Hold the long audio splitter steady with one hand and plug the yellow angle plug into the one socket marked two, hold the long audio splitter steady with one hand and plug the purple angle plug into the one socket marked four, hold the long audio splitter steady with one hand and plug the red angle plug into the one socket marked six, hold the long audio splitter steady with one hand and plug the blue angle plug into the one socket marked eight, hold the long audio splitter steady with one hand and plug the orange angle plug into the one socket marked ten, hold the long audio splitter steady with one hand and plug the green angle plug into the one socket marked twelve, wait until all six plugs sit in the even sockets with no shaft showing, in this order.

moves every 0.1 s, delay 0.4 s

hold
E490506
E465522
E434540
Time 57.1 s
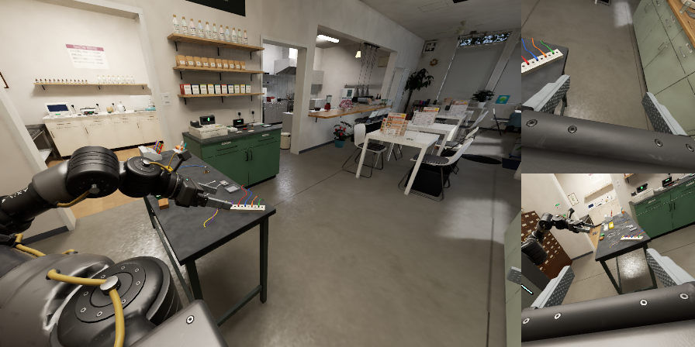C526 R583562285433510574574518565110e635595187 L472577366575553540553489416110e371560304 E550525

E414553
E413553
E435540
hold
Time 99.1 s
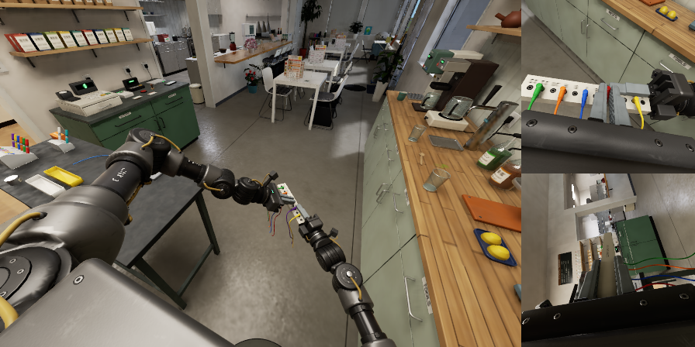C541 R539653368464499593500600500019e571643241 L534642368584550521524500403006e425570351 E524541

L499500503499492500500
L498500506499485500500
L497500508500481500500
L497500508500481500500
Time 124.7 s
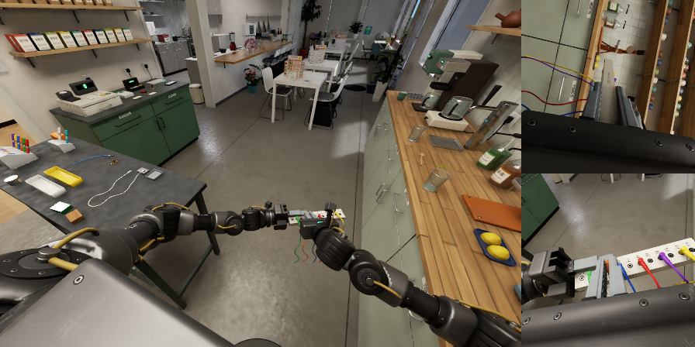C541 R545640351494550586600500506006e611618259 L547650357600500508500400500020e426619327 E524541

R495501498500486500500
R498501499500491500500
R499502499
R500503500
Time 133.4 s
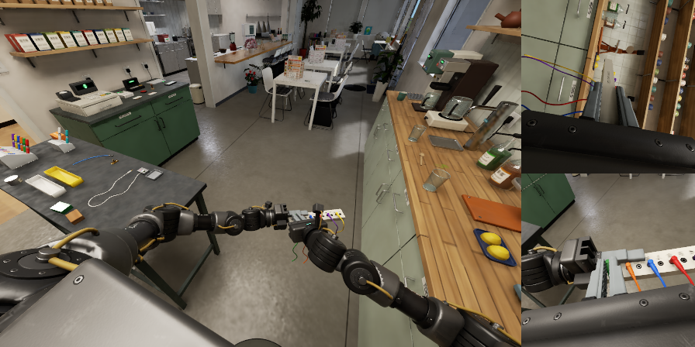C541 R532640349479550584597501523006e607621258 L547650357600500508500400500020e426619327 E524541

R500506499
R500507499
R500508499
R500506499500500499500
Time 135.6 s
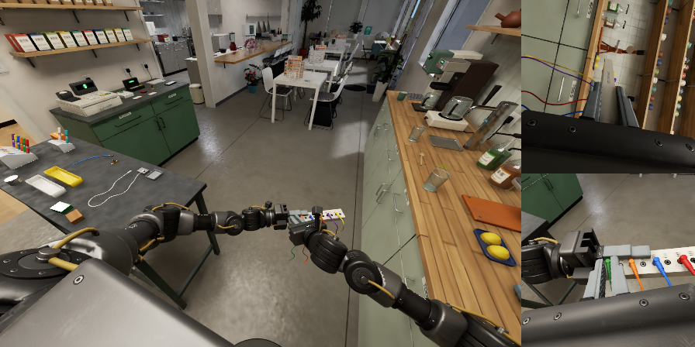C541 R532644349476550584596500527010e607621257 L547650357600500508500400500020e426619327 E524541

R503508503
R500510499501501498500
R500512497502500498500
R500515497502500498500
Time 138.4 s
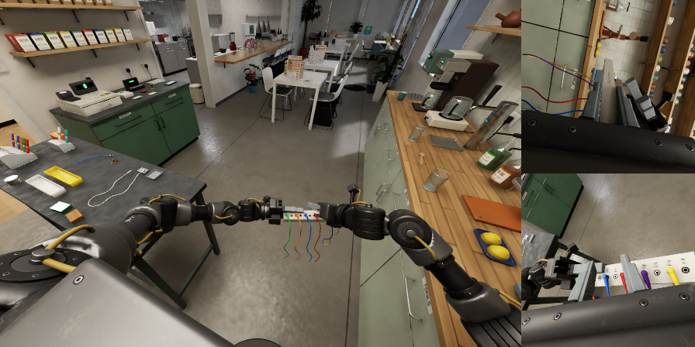C541 R550634357458560568588544516038e615611262 L542647357600500491500400500020e424612333 E524541

R498493503491495524500 L489494501500509499500
R499492502492495524500 L490493501500509500500
R500492501492495525500 L490493502500508500500
R500492502493494525500 L491494501500508499500
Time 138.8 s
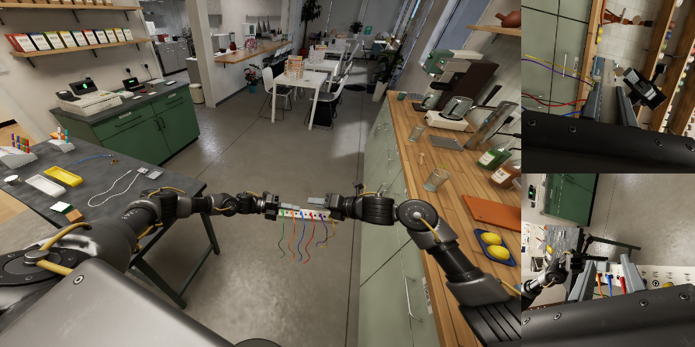C541 R549633358437554556571570513038e614610264 L538645358598500480500400500020e425609335 E524541

R501493501493493526500 L491495501500508499500
R502494501495494525500 L491495501499507500500
R502499499496495523500 L492495501499507500500
R500509499497497518500 L492495500500506499500
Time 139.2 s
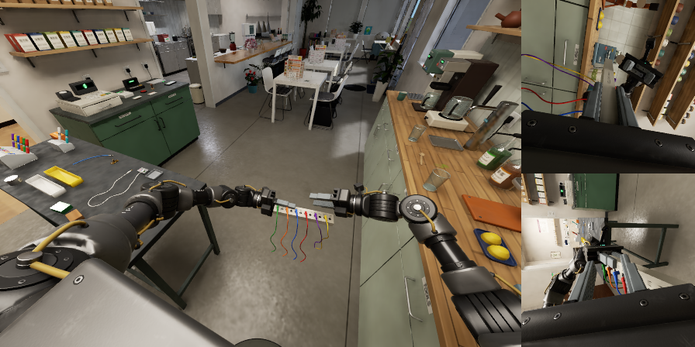C541 R549629360416532544538592506038e611609268 L533643359594500466500400500020e426604339 E524541

R497523498498500510500 L494495501500506499500
R494531498500502503500e484504506 L495496500
R495528498500502500500e486503505 L498497500500502500500
R498519499
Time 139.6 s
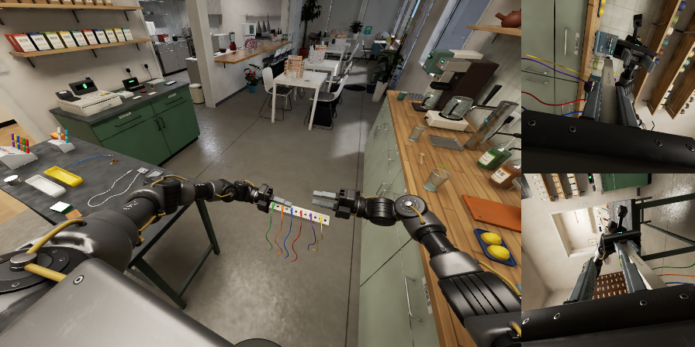C541 R549628360407507536508600501038e606605274 L530641359591500458500400501020e428602340 E524541

hold
hold
hold
L500499499
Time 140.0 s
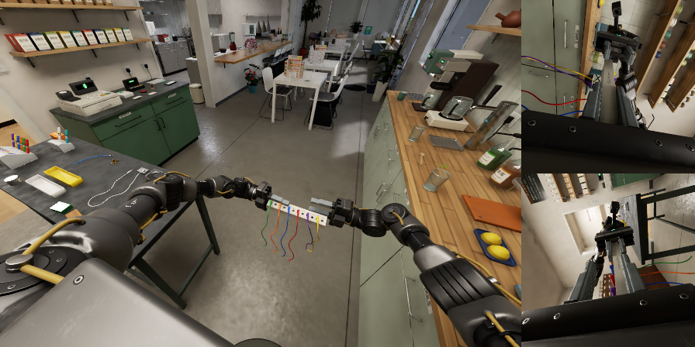C541 R548639359407499538499600500038e599604279 L528640359588500453500400500020e430600342 E524541

hold
R500500500
R498500498
R493500492
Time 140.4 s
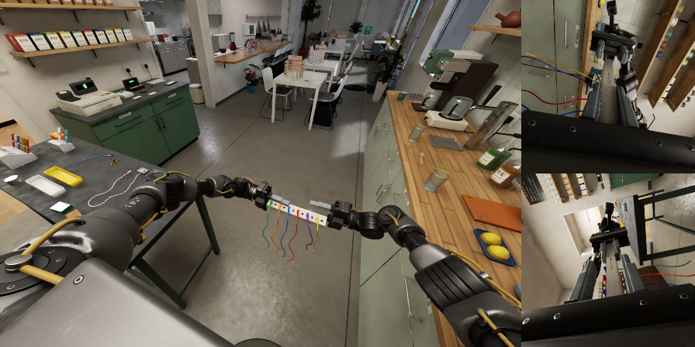C541 R548640359407500538500600500038e599604279 L528640359588500453500400500020e430600342 E524541

R489500486501500500500
R488500482
R490500484
R494500491
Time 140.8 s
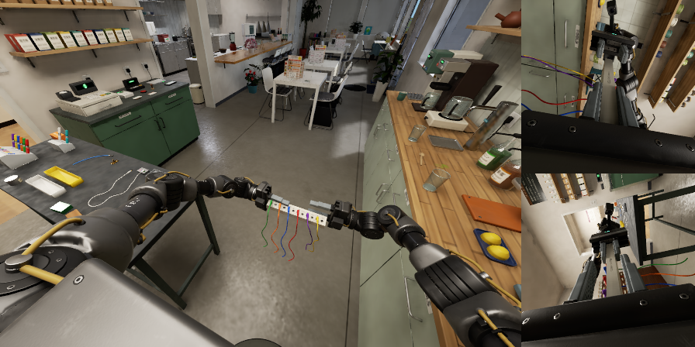C541 R547640359407500538500600500038e599604279 L528640359588500453500400500020e430600342 E524541

hold
hold
R500500499500500500462
R500499499
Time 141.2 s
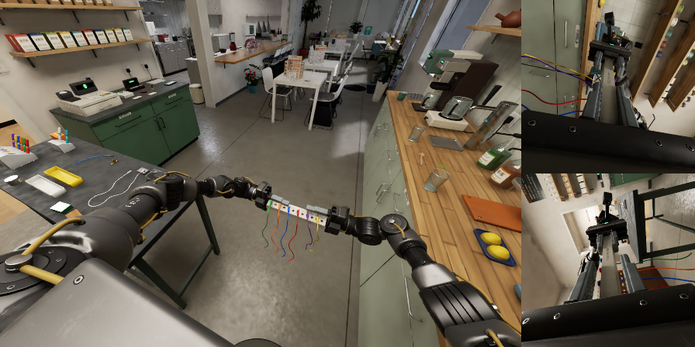C541 R543641353407500538500600501038e601615269 L528640359588500453500400500020e429600342 E524541

hold
hold
hold
R500501500500500500500
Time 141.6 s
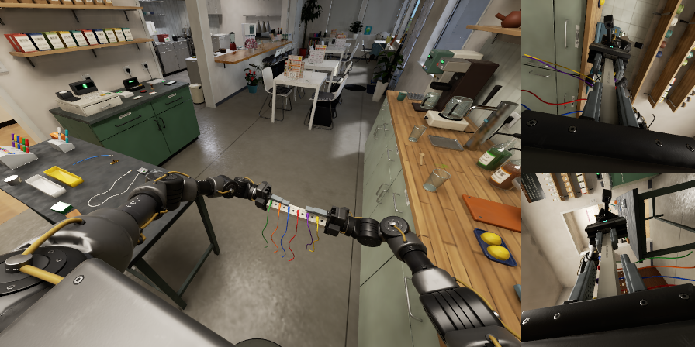C541 R542641353407500538500600501038e601616268 L528640359588500453500400500020e430600342 E524541

hold
hold
L500499500500500499518
L500499500
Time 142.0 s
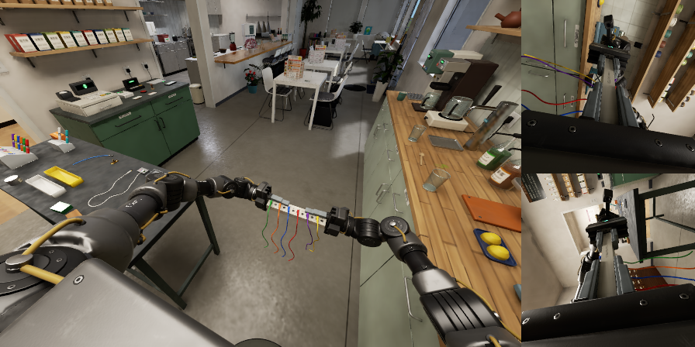C541 R542641353407499538500600501020e601616268 L528640359588499453499400500020e430600342 E524541

hold
hold
hold
hold
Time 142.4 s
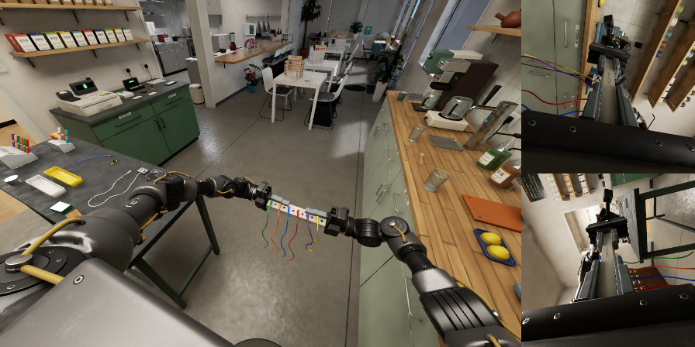C541 R542641353407499538500600501020e601616268 L528640359588499453499400500024e430600342 E524541

hold
hold
R500498499 L500500499
R500497499 L500501499
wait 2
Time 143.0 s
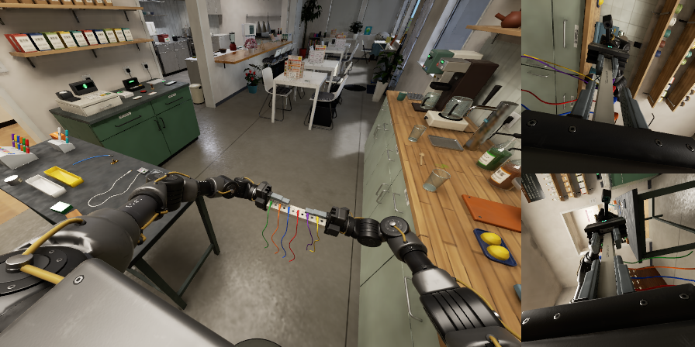C541 R542641353407500538500600501020e601616268 L528640359588499453499400500038e430600342 E524541

L501499502
L504499512500500501500
R499500500 L507495522
R499501502500502501500 L506477523500502501500
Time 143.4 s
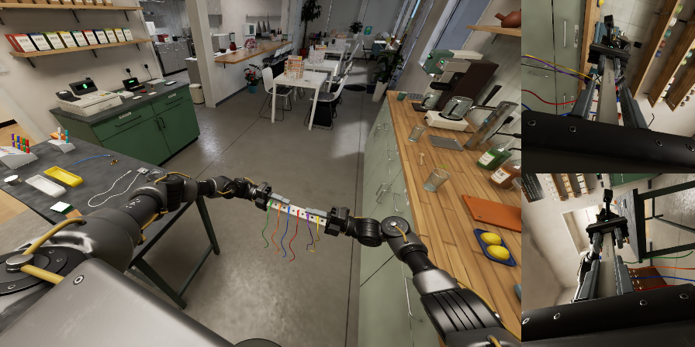C541 R542640353407500538500600501020e601616268 L528641359588499453499400500038e430600342 E524541

R498501503500504501500 L503462518500504501500
R498500502 L500468510
R499499500e505502493 L499487502500502500500
Re511499493
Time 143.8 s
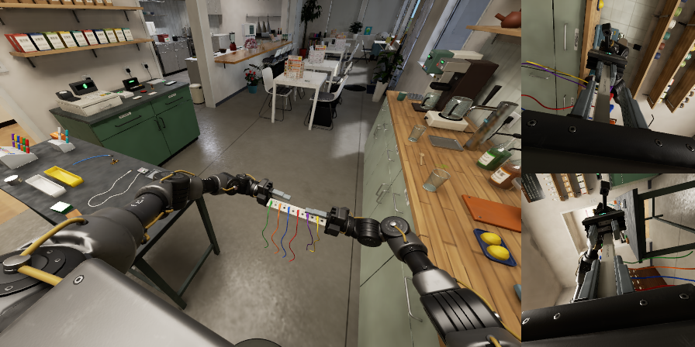C541 R542641353408500539500600501020e600616268 L530637366588500452500400500038e436598343 E524541

R500500500500501500500 L501500501500500501517
R500501502500504500500e506505490 L503497503501497507500
R498502504500506501500e502509487 L504494505501493513500
R497503504501508501500 L503497506502491518500
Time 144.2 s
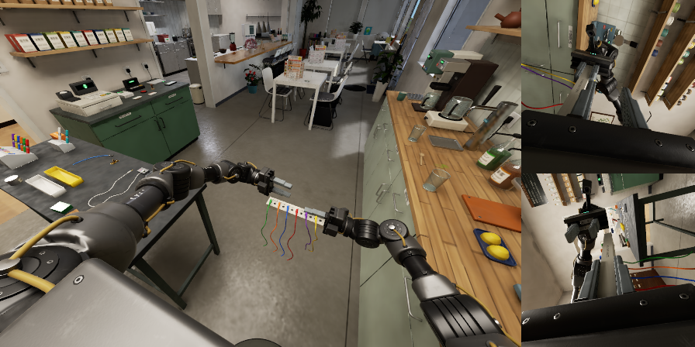C541 R542641354409500541500600501020e602618265 L530629369586500449500400500038e437593346 E524541

R496504505501509501500 L504504505503490521500
R496504507500510501500 L504507506504490522500
R497505508500511501500 L504509507504490523500
R497506507500511501500 L502509508505490523500
